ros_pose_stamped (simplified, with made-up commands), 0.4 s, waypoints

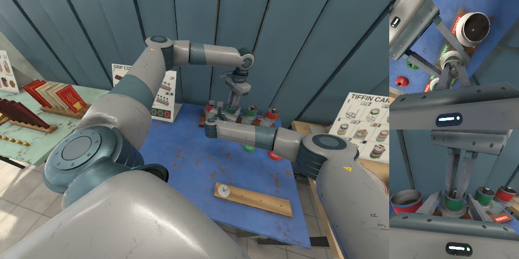R 670 311 126, 95 21 -24, 22 -98 0, 80. L 666 311 125, 0 0 -100, 36 93 0, 20. Base. Head 44 49. Camera 112 58 599, 47 46 -75, 70 -72 0
right_pose: {position: {x: 0.6700, y: 0.3115, z: 0.1258}, orientation: {x: -0.782, y: -0.089, z: -0.613, w: 0.066}}
right_gripper: {position: 0.0798}
left_pose: {position: {x: 0.6662, y: 0.3110, z: 0.1252}, orientation: {x: 0.182, y: 0.983, z: -0.001, w: 0.000}}
left_gripper: {position: 0.0197}
base: {forward: 0.0000, left: 0.0000, turn_left: 0.000}
head: {pan: 0.773, tilt: 0.851}

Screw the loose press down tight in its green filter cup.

right_pose: {position: {x: 0.6123, y: 0.2950, z: 0.1407}, orientation: {x: -0.783, y: -0.089, z: -0.612, w: 0.066}}
left_pose: {position: {x: 0.6653, y: 0.3114, z: 0.1228}, orientation: {x: 0.185, y: 0.983, z: -0.002, w: 0.000}}
left_gripper: {position: 0.0195}
base: {forward: -0.0001, left: -0.0001, turn_left: 0.000}
